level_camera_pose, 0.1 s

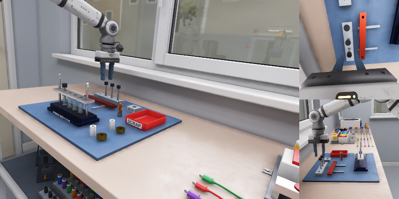R -190 160 932, 0 100 1, -62 0 -78, 34. Base. Camera 284, 3 26 97, 99 -10 0
R452540483500600501438500422034 B500500500

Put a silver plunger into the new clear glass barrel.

R452541483500600501438501422034
